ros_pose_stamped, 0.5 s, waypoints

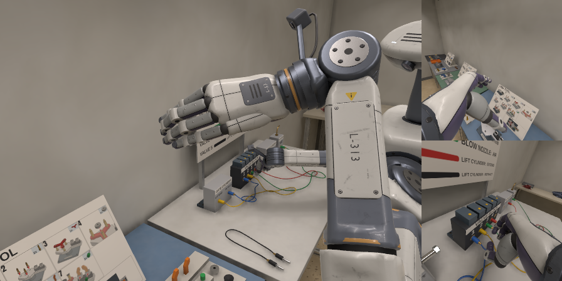R 621 -363 100, 46 -4 -89, 28 -94 18, 9, tips 17 30 106, 18 65 108, 7 43 74, -10 40 66, -21 39 59. L 343 433 615, 73 -16 -67, -41 -88 -24, 96, tips 15 12 123, 21 -106 124, 4 -106 125, -13 -107 122, -28 -104 102. Base. Camera 71 803 773, 52 -77 -37, -83 -56 -1
right_pose: {position: {x: 0.6205, y: -0.3626, z: 0.0999}, orientation: {x: 0.959, y: 0.158, z: 0.230, w: 0.058}}
right_gripper: {position: 0.0093}
right_thumb: {thumb_x: 0.0173, thumb_y: 0.0297, thumb_z: 0.1065}
right_index: {index_x: 0.0175, index_y: 0.0646, index_z: 0.1078}
right_middle: {middle_x: 0.0067, middle_y: 0.0435, middle_z: 0.0739}
right_ring: {ring_x: -0.0095, ring_y: 0.0397, ring_z: 0.0665}
right_little: {little_x: -0.0211, little_y: 0.0394, little_z: 0.0591}
left_pose: {position: {x: 0.3425, y: 0.4332, z: 0.6150}, orientation: {x: -0.879, y: 0.246, z: -0.408, w: 0.024}}
left_gripper: {position: 0.0960}
left_thumb: {thumb_x: 0.0150, thumb_y: 0.0120, thumb_z: 0.1231}
left_index: {index_x: 0.0211, index_y: -0.1056, index_z: 0.1242}
left_middle: {middle_x: 0.0040, middle_y: -0.1062, middle_z: 0.1253}
left_ring: {ring_x: -0.0126, ring_y: -0.1069, ring_z: 0.1215}
left_little: {little_x: -0.0282, little_y: -0.1044, little_z: 0.1022}
base: {forward: 0.0000, left: 0.0000, turn_left: 0.000}

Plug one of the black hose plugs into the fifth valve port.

right_pose: {position: {x: 0.5527, y: -0.2881, z: 0.0966}, orientation: {x: 0.878, y: 0.440, z: 0.184, w: -0.047}}
right_gripper: {position: 0.0092}
right_thumb: {thumb_x: 0.0173, thumb_y: 0.0289, thumb_z: 0.1062}
right_index: {index_x: 0.0174, index_y: 0.0643, index_z: 0.1078}
right_middle: {middle_x: 0.0066, middle_y: 0.0436, middle_z: 0.0741}
right_ring: {ring_x: -0.0096, ring_y: 0.0397, ring_z: 0.0665}
right_little: {little_x: -0.0212, little_y: 0.0387, little_z: 0.0598}
left_pose: {position: {x: 0.3427, y: 0.4335, z: 0.6150}, orientation: {x: -0.879, y: 0.245, z: -0.407, w: 0.024}}
